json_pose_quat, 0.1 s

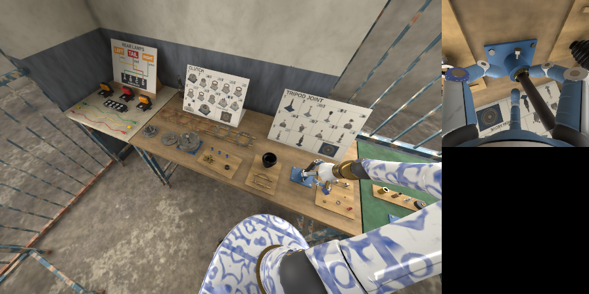R 517 -69 861, 23 37 -90, 44 78 44, 48, tips 0 -32 133, 28 16 133, -28 16 133. Base. Camera 7 181 1583, 54 25 -81, 42 -91 0
{"arm": {"position": [0.517, -0.069, 0.861], "rotation": [0.063, 0.249, 0.942, 0.214], "gripper": 0.048, "thumb": [0.000, -0.032, 0.133], "index": [0.028, 0.016, 0.133], "middle": [-0.028, 0.016, 0.133]}, "base": [0.000, 0.000, 0.000]}

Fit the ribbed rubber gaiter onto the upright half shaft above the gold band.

{"arm": {"position": [0.503, -0.094, 0.887], "rotation": [0.066, 0.249, 0.943, 0.211], "gripper": 0.067, "thumb": [0.000, -0.044, 0.146], "index": [0.037, 0.021, 0.145], "middle": [-0.037, 0.021, 0.145]}}
